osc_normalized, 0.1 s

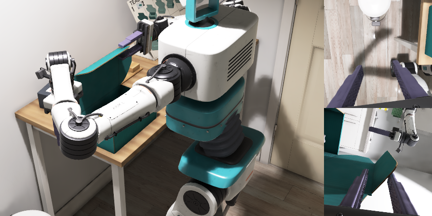R 432 -68 269, 2 100 0, -11 0 99, 42. L 321 362 198, 0 1 -100, 11 -99 -1, 64. Base. Camera -549 1179 1106, 45 -69 -57, -84 -54 0

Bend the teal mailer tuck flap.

[0.015, 0.000, 0.001, 0.000, 0.000, 0.000, 0.35, 0.016, 0.000, 0.000, 0.000, 0.000, 0.000, 0.00, -0.013, 0.000, 0.000]
